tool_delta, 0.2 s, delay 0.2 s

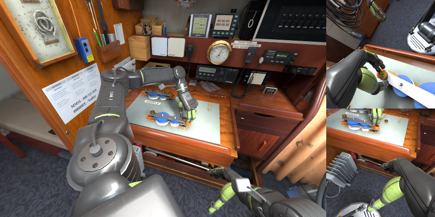R 154 464 165, -51 86 5, 29 12 95, 96, tips 15 -12 123, 21 106 124, 4 106 125, -13 107 122, -28 104 102. L 112 455 493, 0 100 0, -56 0 83, 30, tips 15 -24 124, 24 -69 125, 7 -69 125, -10 -41 61, -22 -40 56. Base. Head 59 38. Camera 527, 0 62 78, 100 0 0

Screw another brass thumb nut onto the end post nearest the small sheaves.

R501499500 L501500498500500413501t500500500i500501500m500499501r500500503l501501503 B500500500
